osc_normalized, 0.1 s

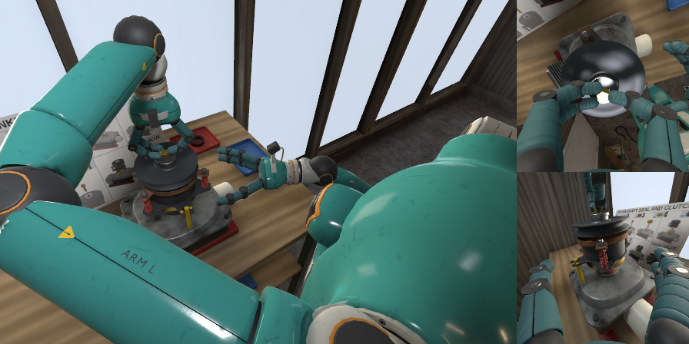R 422 16 215, 68 74 -5, 73 -68 -9, 126, tips 0 -81 143, 12 79 144, -12 79 144. L 504 103 280, -1 0 -100, -58 -81 1, 9, tips 0 15 129, 12 -8 130, -12 -13 131. Base. Camera 72 326 708, 44 -55 -71, -74 -67 7

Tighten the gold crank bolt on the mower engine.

[0.000, 0.000, 0.000, 0.000, 0.000, 0.000, -1.00, 0.000, 0.000, 0.000, 0.000, 0.000, 0.000, 0.000, 0.000, 0.000, -0.001, -0.002, 0.000, -0.008, 0.004, -0.315, 1.00, 0.000, 0.000, 0.000, 0.000, 0.000, 0.000, 0.000, 0.000, 0.000, 0.000, 0.000, 0.000]
